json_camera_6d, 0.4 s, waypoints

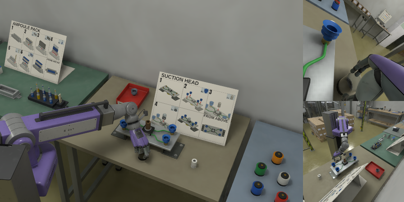R -44 249 1807, -3 76 64, 52 56 -64, 52, tips 15 13 122, 24 81 123, 6 81 122, -8 31 76, -18 32 69. Camera 1392, 3 -77 -64
{"arm": {"position": [-0.044, 0.249, 1.807], "rotation": [0.855, -0.312, 0.414, 0.518, 0.564, -0.643], "gripper": 0.052, "thumb": [0.015, 0.013, 0.122], "index": [0.024, 0.081, 0.123], "middle": [0.006, 0.081, 0.122], "ring": [-0.008, 0.031, 0.076], "little": [-0.018, 0.032, 0.069]}}

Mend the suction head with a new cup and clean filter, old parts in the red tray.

{"arm": {"position": [-0.043, 0.233, 1.794], "rotation": [0.855, -0.312, 0.415, 0.518, 0.564, -0.643], "gripper": 0.044, "thumb": [0.015, 0.019, 0.122], "index": [0.024, 0.076, 0.123], "middle": [0.006, 0.078, 0.122], "ring": [-0.008, 0.031, 0.077], "little": [-0.017, 0.033, 0.071]}}
